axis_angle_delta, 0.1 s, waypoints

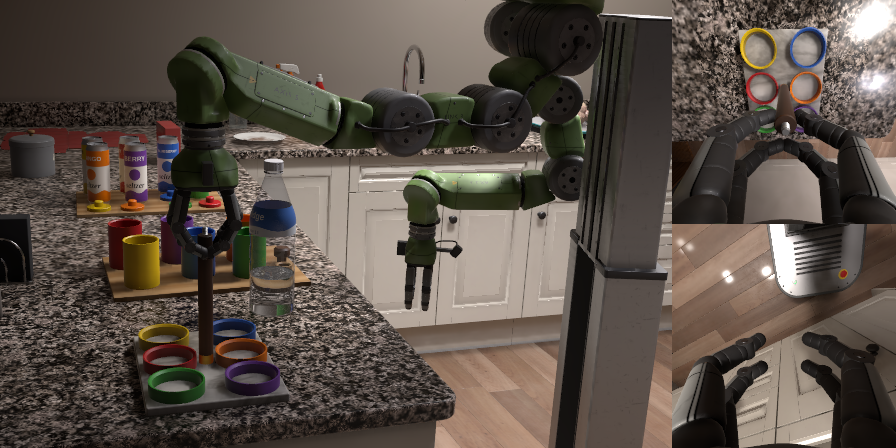R 246 -199 809, 0 0 -100, 12 99 0, 40, tips 18 -28 147, 18 28 146, -18 28 146, -18 -28 146. L 605 449 1110, -1 0 -100, -96 -28 1, 15, tips 18 16 145, 18 -15 145, -18 -5 142, -18 5 142. Base. Camera 388 1614 1471, 3 -96 -26, -100 -4 3

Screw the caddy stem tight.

right position: 0.0 -0.1 0.0; rotation: 1.00 0.09 0.01 0.1; gripper: 4.0; thumb: 0.0 0.0 0.0; index: 0.0 0.0 0.0; middle: 0.0 0.0 0.0; ring: 0.0 0.0 0.0
left position: 1.4 -0.4 0.0; rotation: 0.00 -0.01 -1.00 51.8; gripper: 0.0; thumb: 0.0 -2.1 -1.0; index: 0.0 3.1 -1.6; middle: 0.0 2.1 -1.2; ring: 0.0 -2.1 -1.2
base: 0.0 0.1 0.0
